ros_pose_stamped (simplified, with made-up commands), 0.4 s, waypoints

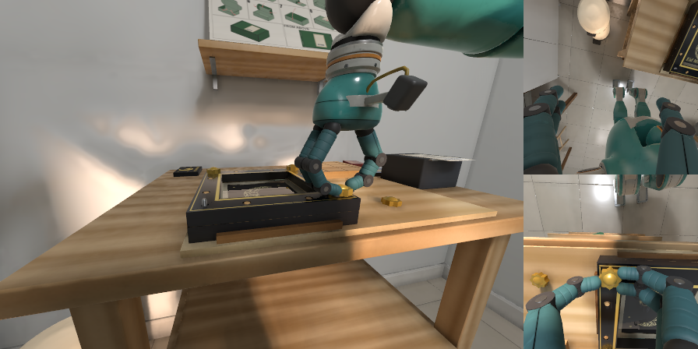R 357 -224 850, 0 0 -100, 9 100 0, 19, tips 0 -21 129, 12 16 131, -12 14 131. L 359 192 1069, 0 0 -100, 0 -100 0, 126, tips 0 75 145, 12 -74 147, -12 -74 147. Base. Camera 178 -34 930, 91 -36 -22, -37 -93 0
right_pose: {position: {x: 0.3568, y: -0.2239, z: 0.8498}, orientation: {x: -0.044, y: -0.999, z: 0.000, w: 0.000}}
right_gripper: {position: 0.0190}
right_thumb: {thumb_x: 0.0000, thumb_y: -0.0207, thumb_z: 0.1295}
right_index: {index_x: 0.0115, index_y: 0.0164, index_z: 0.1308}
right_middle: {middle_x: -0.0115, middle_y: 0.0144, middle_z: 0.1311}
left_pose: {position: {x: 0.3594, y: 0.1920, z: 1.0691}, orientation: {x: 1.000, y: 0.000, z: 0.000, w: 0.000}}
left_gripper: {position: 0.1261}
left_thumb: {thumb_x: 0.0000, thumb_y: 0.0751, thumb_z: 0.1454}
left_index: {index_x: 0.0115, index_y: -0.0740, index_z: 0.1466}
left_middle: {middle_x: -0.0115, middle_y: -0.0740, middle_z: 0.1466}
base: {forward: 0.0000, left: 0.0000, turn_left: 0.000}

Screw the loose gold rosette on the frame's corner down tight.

right_pose: {position: {x: 0.3560, y: -0.2242, z: 0.8497}, orientation: {x: -0.485, y: -0.874, z: 0.001, w: 0.000}}
right_gripper: {position: 0.0044}
right_thumb: {thumb_x: 0.0000, thumb_y: -0.0118, thumb_z: 0.1253}
right_index: {index_x: 0.0115, index_y: 0.0094, index_z: 0.1269}
right_middle: {middle_x: -0.0115, middle_y: 0.0071, middle_z: 0.1270}
left_pose: {position: {x: 0.3594, y: 0.1919, z: 1.0697}, orientation: {x: 1.000, y: 0.000, z: 0.000, w: 0.000}}
base: {forward: 0.0001, left: 0.0000, turn_left: 0.000}
